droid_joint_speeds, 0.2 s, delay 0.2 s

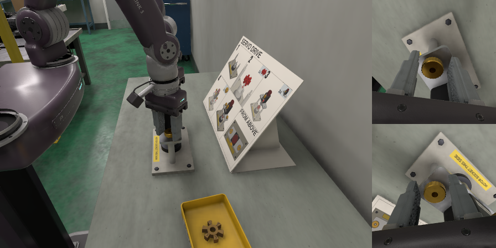R joints -22 20 33 102 0 25 -29, 383 -58 123, -1 0 -100, -78 63 0, 42. L joints -16 22 30 104 0 24 -113, 395 95 124, 0 0 -100, 78 -63 0, 42. Torso joints 788. Base. Camera 379 -579 489, 8 83 -55, 99 -12 -4

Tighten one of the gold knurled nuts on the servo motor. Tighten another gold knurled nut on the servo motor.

[0.00, 0.03, -0.02, -0.04, -0.01, 0.02, -2.23, 0.53, 0.00, -0.05, 0.03, 0.05, 0.03, -0.03, 2.22, 0.60, 0.000, 0.000, 0.000, 0.00]
